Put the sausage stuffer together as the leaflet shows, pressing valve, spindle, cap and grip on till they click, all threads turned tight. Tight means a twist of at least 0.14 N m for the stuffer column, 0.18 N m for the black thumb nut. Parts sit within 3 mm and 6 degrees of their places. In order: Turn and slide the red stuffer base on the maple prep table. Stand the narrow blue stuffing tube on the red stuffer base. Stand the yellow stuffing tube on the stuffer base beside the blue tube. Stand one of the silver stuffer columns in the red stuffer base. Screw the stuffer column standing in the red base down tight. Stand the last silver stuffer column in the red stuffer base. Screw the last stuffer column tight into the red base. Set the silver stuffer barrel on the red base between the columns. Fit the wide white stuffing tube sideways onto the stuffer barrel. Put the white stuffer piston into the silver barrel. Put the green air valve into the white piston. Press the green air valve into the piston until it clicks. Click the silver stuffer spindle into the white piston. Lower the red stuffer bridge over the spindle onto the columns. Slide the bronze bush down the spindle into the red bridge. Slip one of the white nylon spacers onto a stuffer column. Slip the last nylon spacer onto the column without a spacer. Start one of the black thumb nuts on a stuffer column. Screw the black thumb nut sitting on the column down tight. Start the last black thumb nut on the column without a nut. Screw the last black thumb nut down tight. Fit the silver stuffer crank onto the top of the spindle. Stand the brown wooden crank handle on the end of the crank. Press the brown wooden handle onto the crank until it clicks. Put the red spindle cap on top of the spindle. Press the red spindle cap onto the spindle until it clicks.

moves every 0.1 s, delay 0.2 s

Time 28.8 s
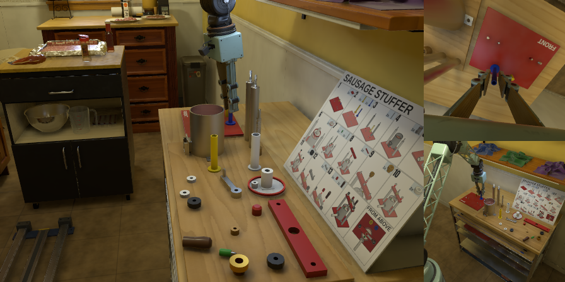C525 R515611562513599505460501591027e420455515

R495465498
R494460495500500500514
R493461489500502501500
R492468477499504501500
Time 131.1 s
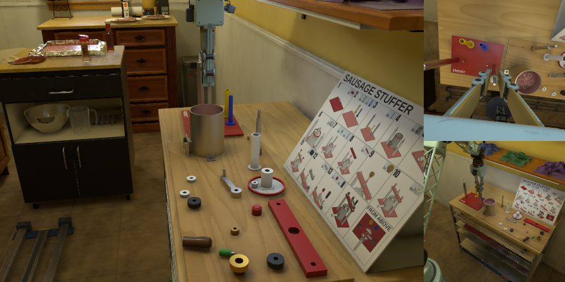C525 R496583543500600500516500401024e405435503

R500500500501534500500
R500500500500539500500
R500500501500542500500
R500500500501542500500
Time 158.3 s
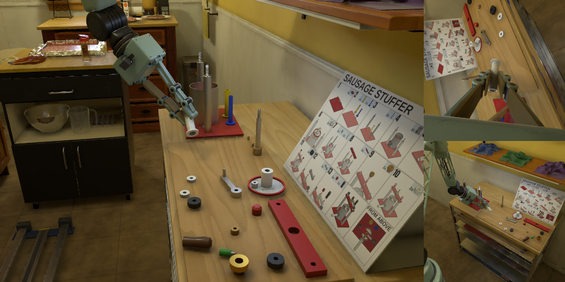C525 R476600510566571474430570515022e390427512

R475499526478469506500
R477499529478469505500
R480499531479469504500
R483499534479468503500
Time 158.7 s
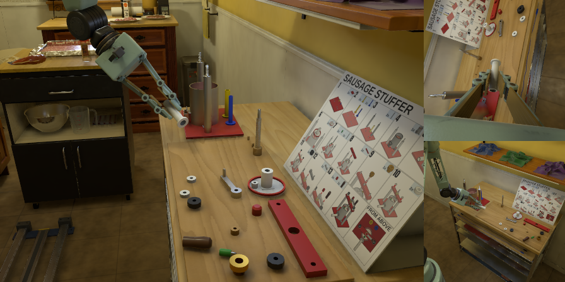C525 R466599520569570481429561465022e383426519

R487499538479468501500
R491498543479468500500
R496499547479468498500
R499501550480468497500
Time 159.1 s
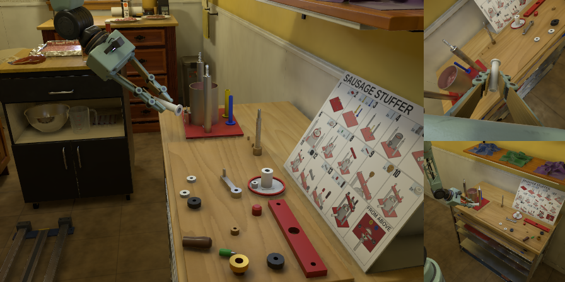C525 R459598538574567493459536416022e378427526

R502507551482470497500
R502512547484473497500
R501517534487480498500
R501520519491487499500
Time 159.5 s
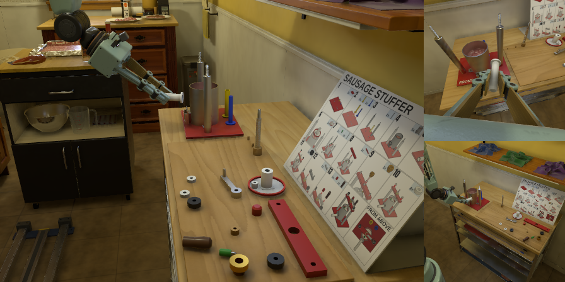C525 R460601558576564506500509400022e378431535

R501517507496493500500
R501512502499496500500
R500507500
R500505500
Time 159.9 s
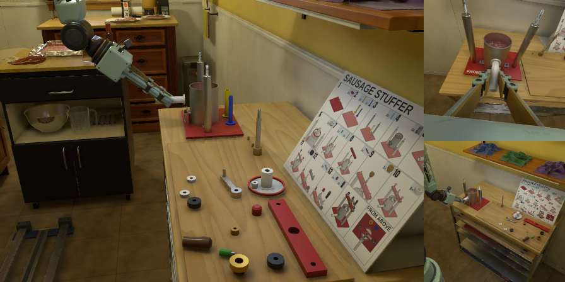C525 R460608563576564510513500401022e382437540

hold
hold
hold
R502501499
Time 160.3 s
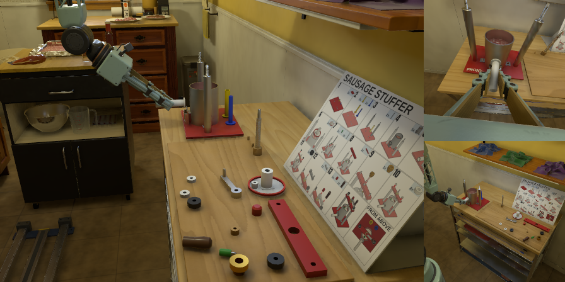C525 R460609564576564510513500401022e383438541

R503502499
R502504499500500499500
R501506500
R502508500
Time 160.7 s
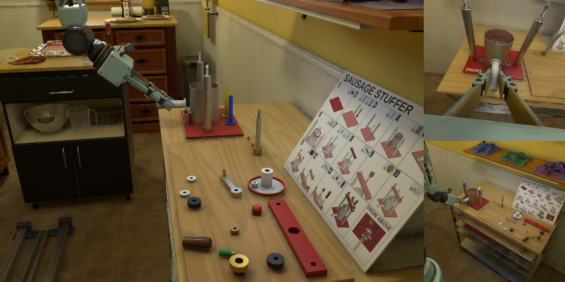C525 R461610563576564510513500401022e384439541

R503509500
R502507500
R501506500
R500506500
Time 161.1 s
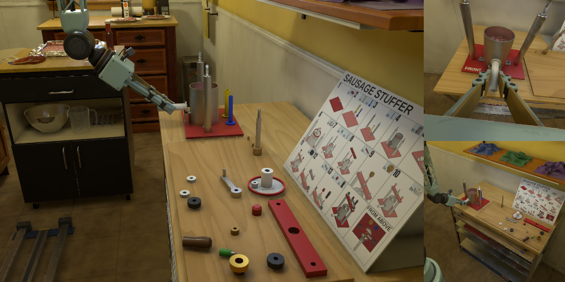C525 R461614563577564510513500401022e386443543

R500507500
R499508500
R499510500
R499511500
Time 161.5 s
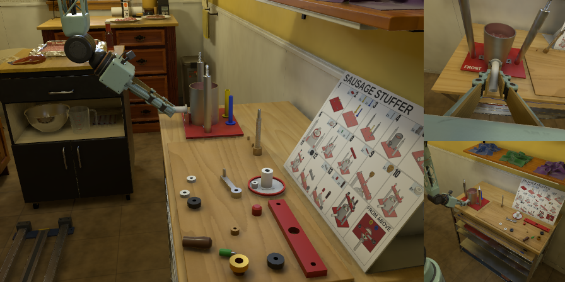C525 R461617563576564510513500401022e388445545

R500513500
R500511500
R500507500
hold
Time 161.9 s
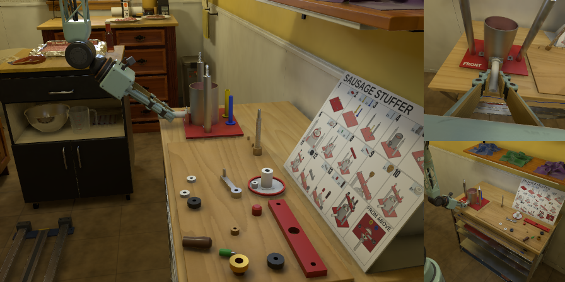C525 R461622563577564510513500401022e390450548

R500501500500500501500
hold
hold
R499499500496500499500
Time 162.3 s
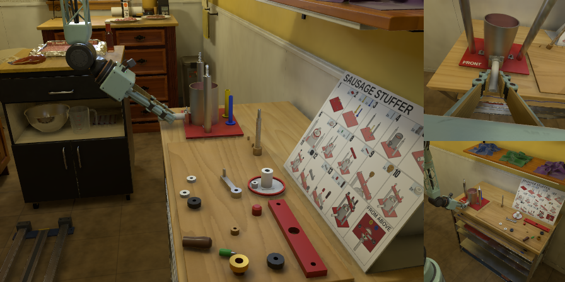C525 R461622563576564510513500401022e391450548

R499497500491500499500
R499497501485500498500
R500498502482500497500
R500500502480501496500
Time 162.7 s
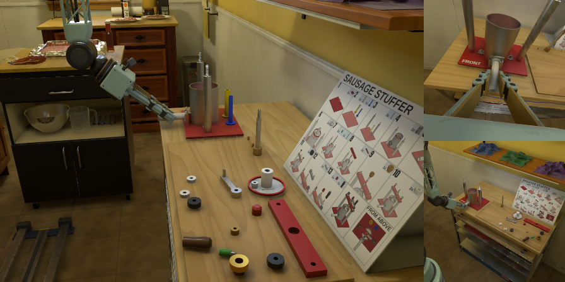C525 R461621563577564503514488402022e388450551

R499501502481501496500
R499503502486501497500
R499503501492501498500
R500502500496500499500
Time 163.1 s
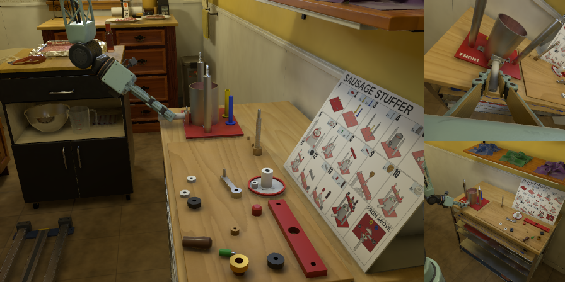C525 R461622564579559486512462408022e383454560

hold
hold
R500500500500500501514
hold
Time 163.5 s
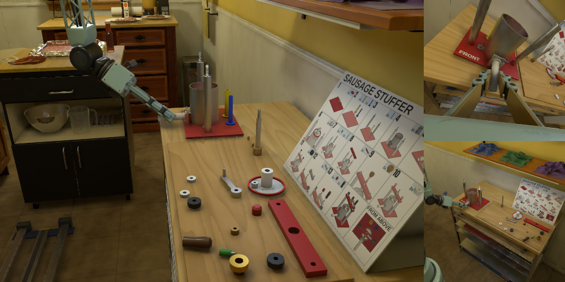C525 R461622564580558485512460409022e383456562

hold
hold
hold
hold
hold
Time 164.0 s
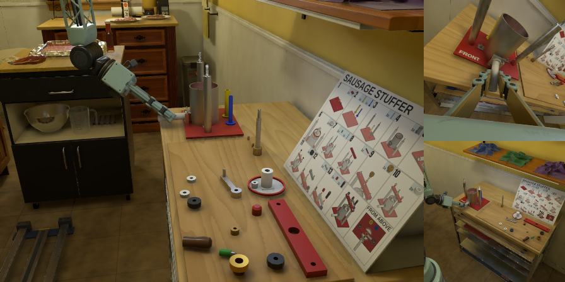C525 R461622564579559484512460409025e382456561

hold
R499499500
R493495501
R485490502
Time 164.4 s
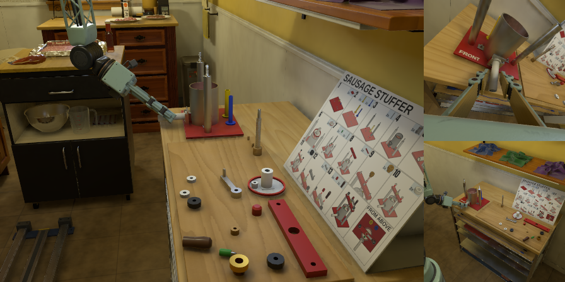C525 R461622564579559485512460409037e382456561

R475482504
R470477504501501500514
R473475500504503500500
R482477491508506501500
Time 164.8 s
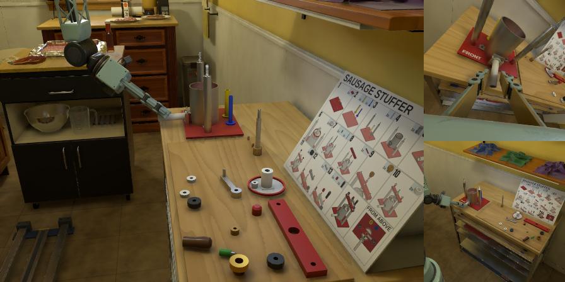C525 R453617565580559485512460409036e373449561

R501481476513511502500
R517485464518516502500
R529491457524520503500
R531493457527522503500
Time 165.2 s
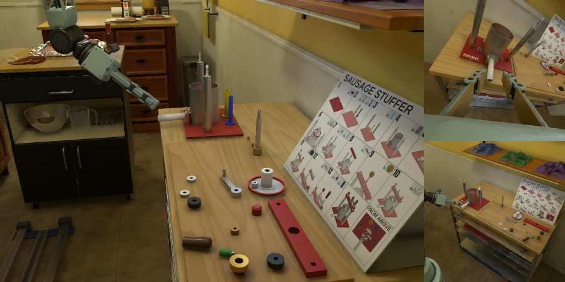C525 R450607557577562485499479402050e371438550

R532493458528525503500
R532495460528527503500
R531496462527527503500
R530496464526528503500
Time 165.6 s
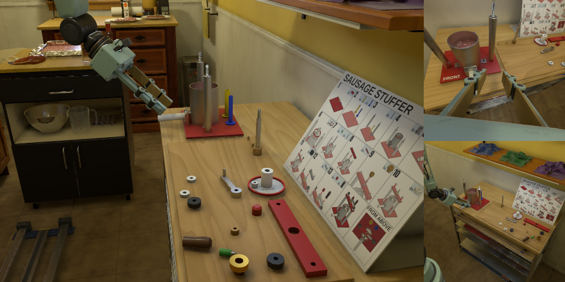C525 R462605541570570486468513406050e382430529

R528497466525529504500
R527497467525530504500
R527496467524530503500
R526497467523531503500
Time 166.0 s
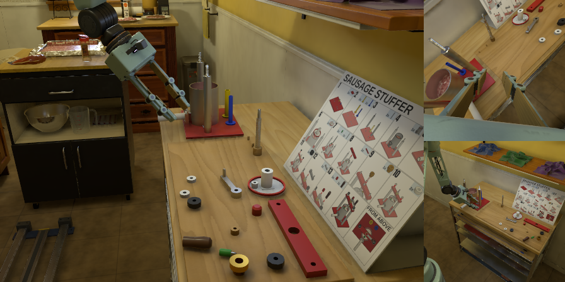C525 R474603526561578487433542439050e389426511

R526496468522532503500
R526497469520531504500
R523497472517528504500
R520497476515525503500
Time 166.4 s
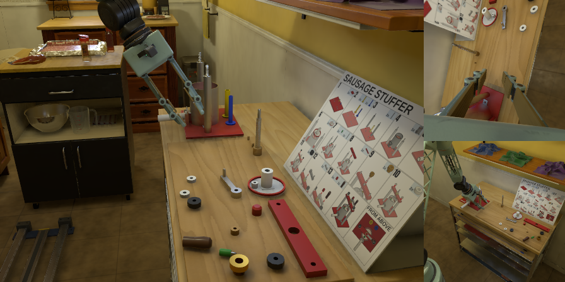C525 R485602512552585489414551492050e394424497

R517497480512522502500
R515498482510519502500
R513499484508518502500
R513498484508517502500
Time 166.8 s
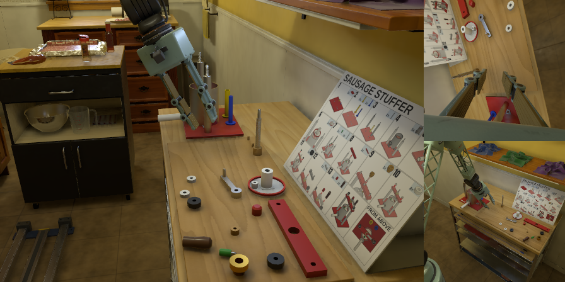C525 R494601501543590491418543537050e398425488

R514498484508517502500
R515498482508518502500
R516498481508521502500
R518498478509524503500
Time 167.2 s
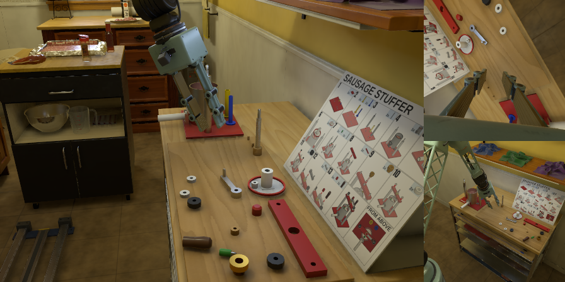C525 R499600494538592491427536559050e401426483

R523497473511528503500
R527497467512532504500
R530498463512535505500
R532499461511536505500
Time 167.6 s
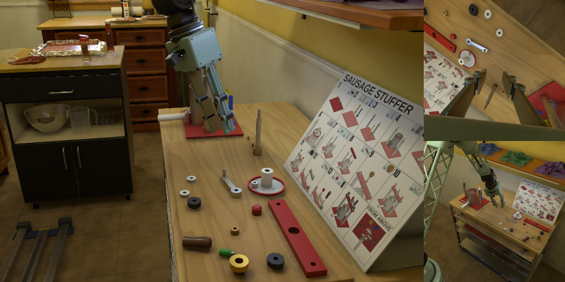C525 R507599484531595492454522586050e407429475

R534501459509536504500
R534504459507534504500
R533511463505529503500
R528517468504523502500
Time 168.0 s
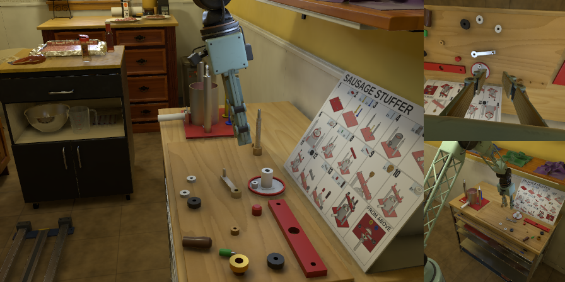C525 R522599465517598495510503599050e419438464

R518518480502515501500
R509516490500509500500
R504511497
R501507499
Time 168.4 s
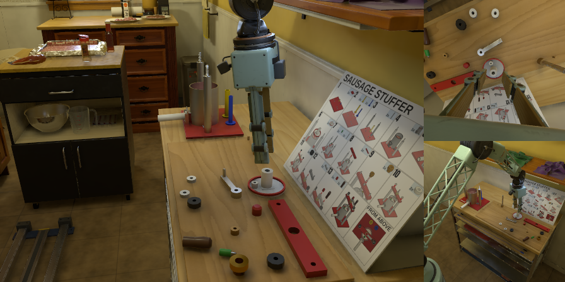C525 R531606455511599496535500594050e429448458

hold
R500501501
hold
hold
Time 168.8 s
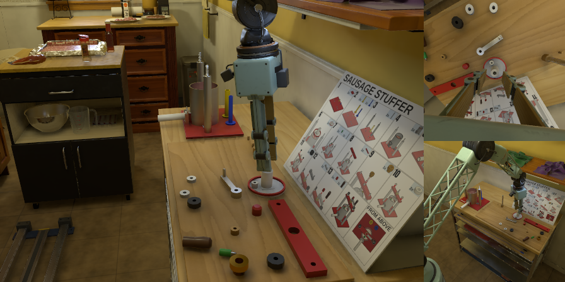C525 R531608455513599495536500593050e429449459

R500506500
R501512500
R502519499
R503521499
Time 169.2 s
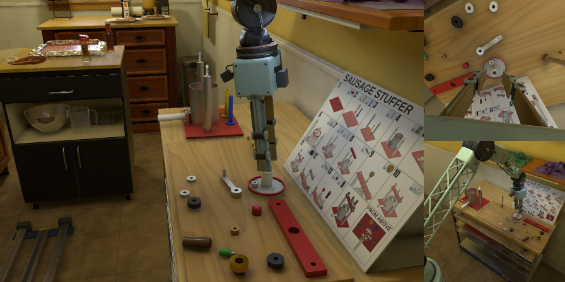C525 R531609455513599495536500593050e430450459

R502518499
R502512500
R500504500
hold
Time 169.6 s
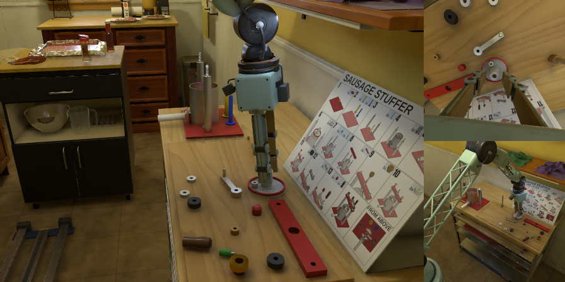C525 R532617455512599495536500593050e434455458

hold
R500500500500500499460
R500500500500500500460
R500500500500500500460
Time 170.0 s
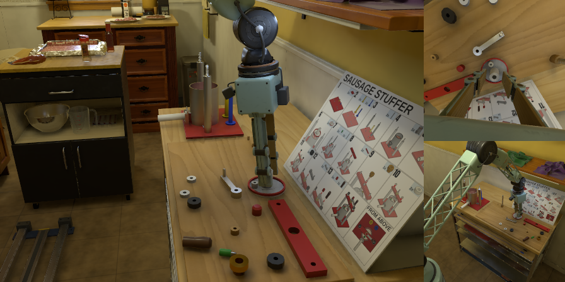C525 R532618455513599495536500593050e434455459

R500500500500500500460
R500500500500500500465
hold
R500498500
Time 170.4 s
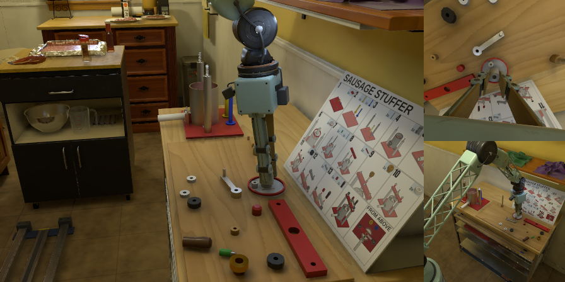C525 R532618455513599495536500593027e434455458

R500491501
R499481504500500499500
R495469513500500498500
R490461524500500498500
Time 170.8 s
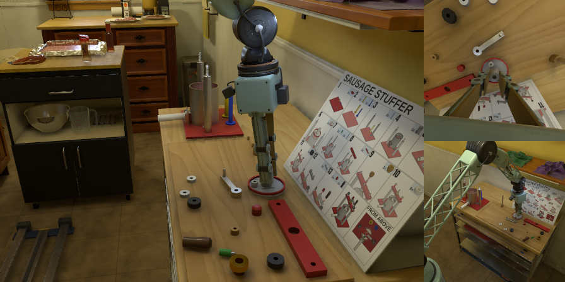C525 R532616455513599495536500593027e432452459

R487459534500500498500
R485462540501499499500
R485465543
R484467545501499500500
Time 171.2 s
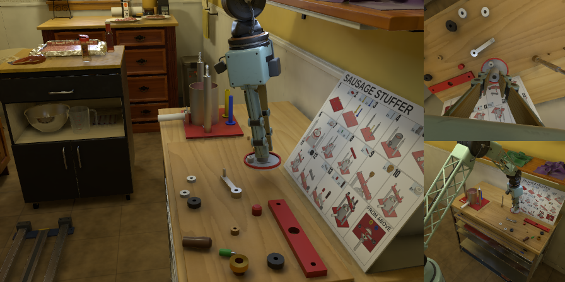C525 R527598468518598495535498594027e421440466

R483469546
R483470546501499500500
R484470546502499500500
R483471547502500500500
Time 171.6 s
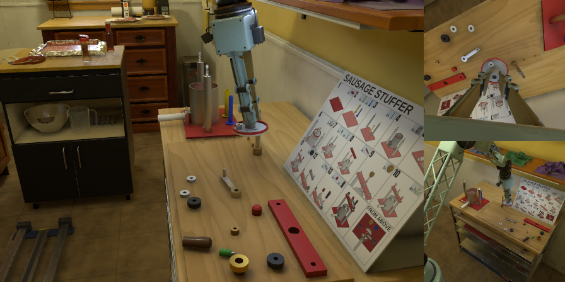C525 R521584488520598495534498594027e410432475

R483470547502500500500
R483470547502500499500
R483471546503500499500
R483470546503500499500
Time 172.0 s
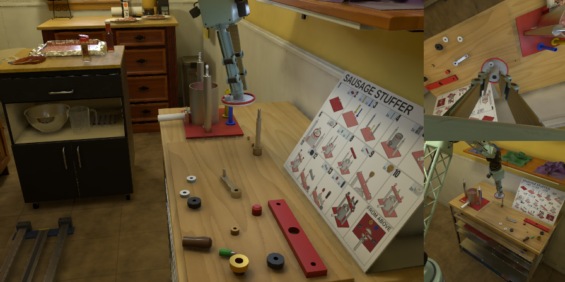C525 R515573505521598497534496594027e400425484

R483470546503500499500
R483471546502499499500
R483471547503499498500
R483471547503500498500
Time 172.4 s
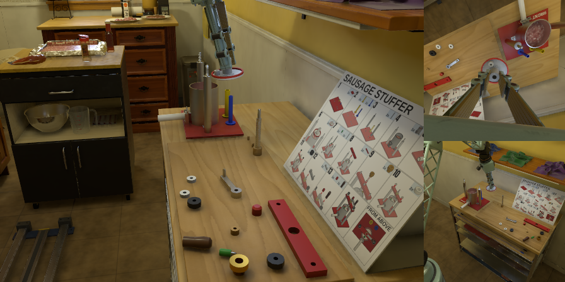C525 R508561525524597499534493594027e390420490

R483474548503500498500
R482480549503499499500
R482494550502498501500
R482507549501498502500
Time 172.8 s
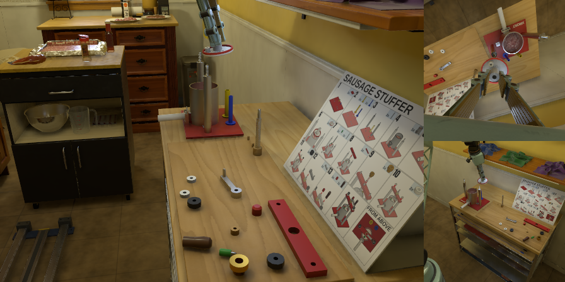C525 R501549545527596501534489593027e382417497

R486527541500499504500
R489543529499501506500
R494553517498502507500
R497555509497502507500
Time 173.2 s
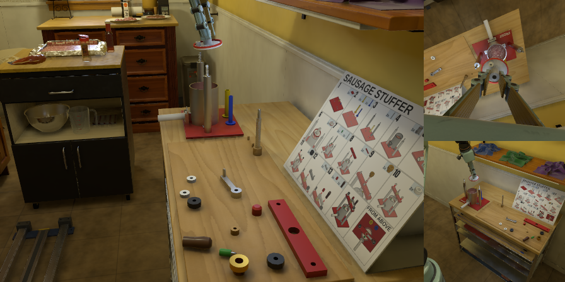C525 R494555564523597501533491594027e386423508

R499548503497502505500
R500538500498502504500
R499524499
R500515499500501501500
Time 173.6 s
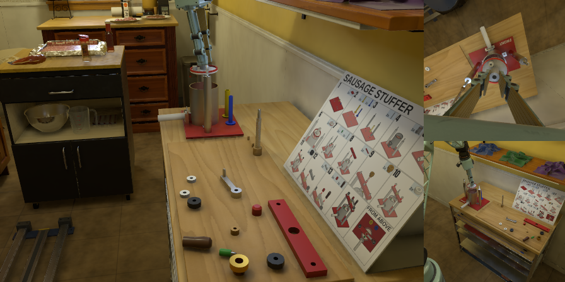C525 R493576568514599495537499593027e397434516

R499507499
R500505500
R500503500
hold
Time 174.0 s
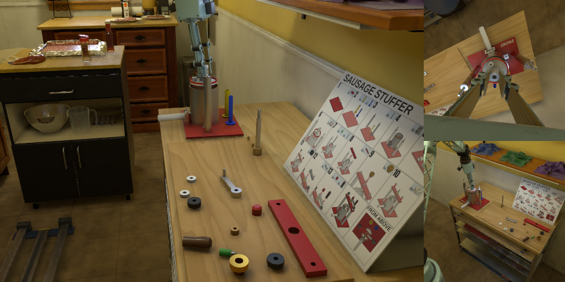C525 R493583567512599495538500593027e399436517

hold
hold
R500501500500500499500
R500503500
R500503501
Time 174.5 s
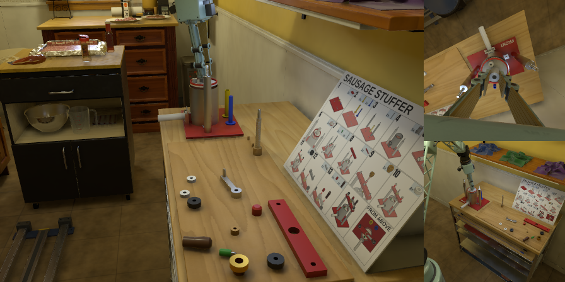C525 R493583567513599495538500593027e399436517

R500504500
R500504500
R500506500
R500510500
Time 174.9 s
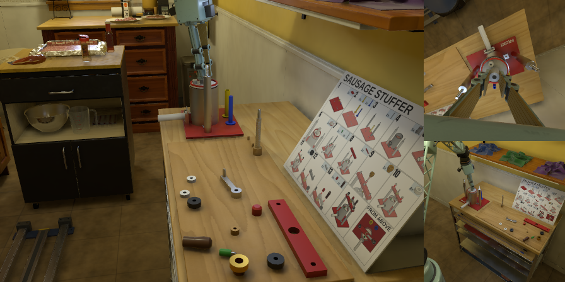C525 R493585568513599495538500593027e399436518

R500514499
R500516499
R500514500
R500509500
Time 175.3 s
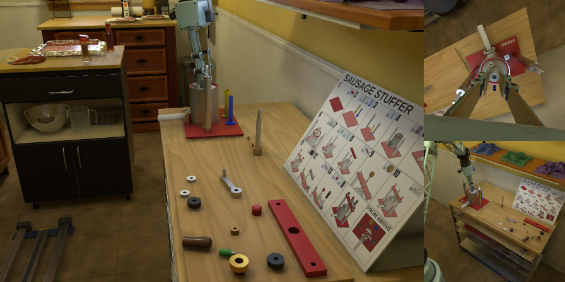C525 R493590567513599495538500593027e401438519

R500505500
hold
hold
hold
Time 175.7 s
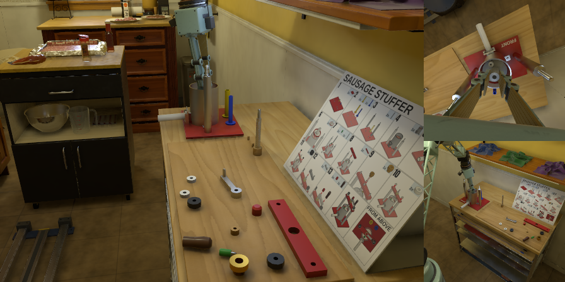C525 R493593567513599495538500593027e402439520

R500500500500500500510
R500500500500500500509
hold
hold
R499496500
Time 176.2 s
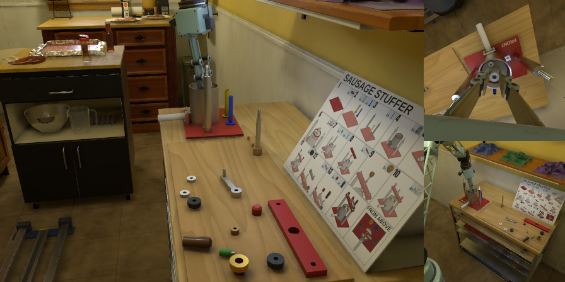C525 R493593567513599495538500593036e402439520

R498488501
R496477500
R494466498
R491466487500500500497
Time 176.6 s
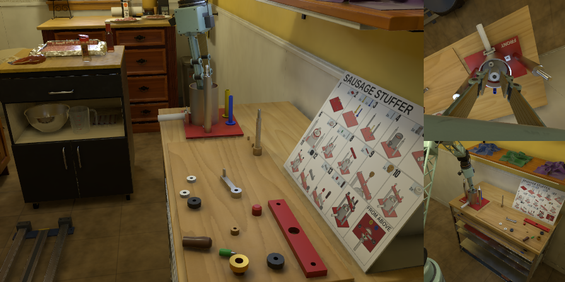C525 R492589567514599495538500593036e400437519

R487475471500499501500
R485488457
R484496450500499502500
R484502448
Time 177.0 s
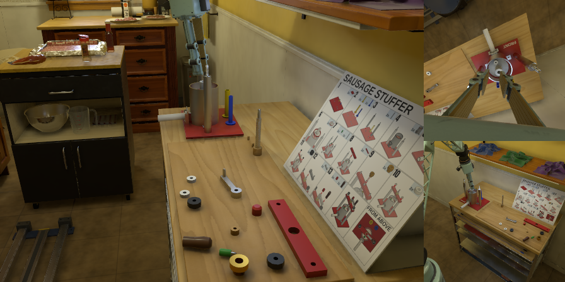C525 R488578559514599495537499593033e392427510

R485506447499499502500
R485507447499499502500
R485508447499499503500
R484509447499499503500
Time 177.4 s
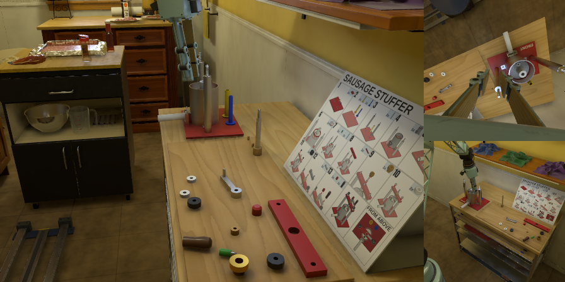C525 R480579535513599497535499594033e387420497

R485509448499498502500
R485509447498498502500
R487509446498499502500
R490509447499499502500
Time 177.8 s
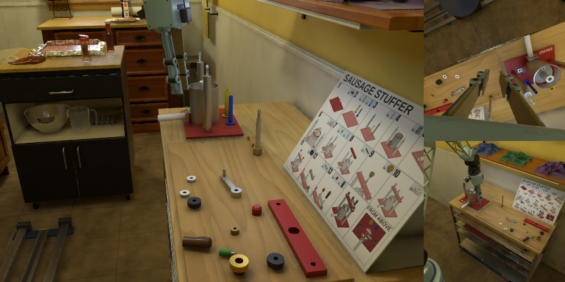C525 R473583512511599498532499595033e385416486

R492509446499499502500
R496510445499498502500
R499510446498498503500
R503509446
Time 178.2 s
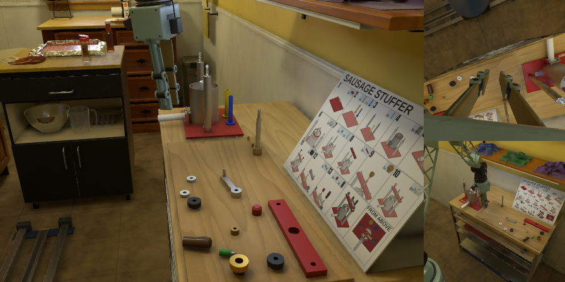C525 R469587489509600499530499595033e385414474

R506510446498499502500
R509511446499498502500
R513511447
R516510447498498501500
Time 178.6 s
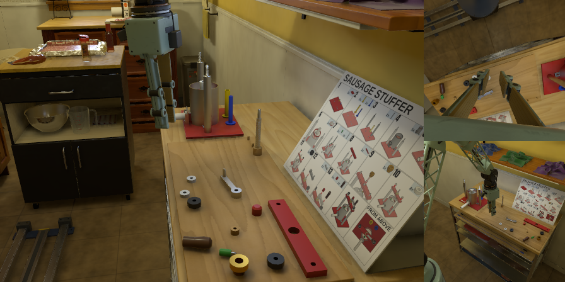C525 R470591466506600500528499596033e390416462

R519509449498498501500
R522510450
R525510450498499501500
R525510451498499501500
